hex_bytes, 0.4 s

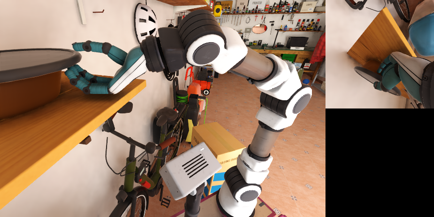R -167 63 321, -94 -34 1, -34 94 2, 28, tips 15 25 124, 21 69 125, 4 68 125, -12 69 122. Camera 1666, 0 48 88, 100 1 0

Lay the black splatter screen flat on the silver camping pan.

8DE6F571D800800800B538008008008007F17FE800800800800800800
